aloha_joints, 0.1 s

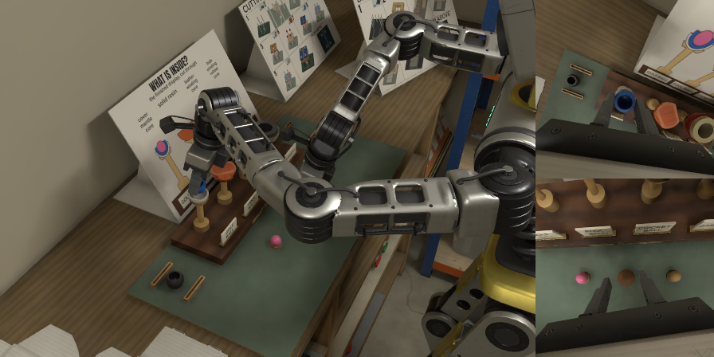R joints 94 -2 -110 86 -105 67 83, 459 87 72, 34 6 -94, 18 -98 0, 48. L joints 84 32 -75 66 71 -87 -138, 617 236 166, 26 5 -96, 17 -98 0, 34. Torso joints 453. Base. Camera 54 1018 992, 35 -68 -65, -89 -46 0
[1.475, 0.559, -1.316, 1.152, 1.232, -1.525, -2.407, 0.31, 1.647, -0.027, -1.917, 1.495, -1.834, 1.164, 1.451, 0.44, 0.453, 0.000, 0.000, 0.000]

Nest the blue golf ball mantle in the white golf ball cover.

[1.467, 0.555, -1.318, 1.148, 1.228, -1.517, -2.407, 0.27, 1.621, -0.034, -1.934, 1.480, -1.855, 1.147, 1.456, 0.44, 0.453, 0.000, 0.000, 0.000]
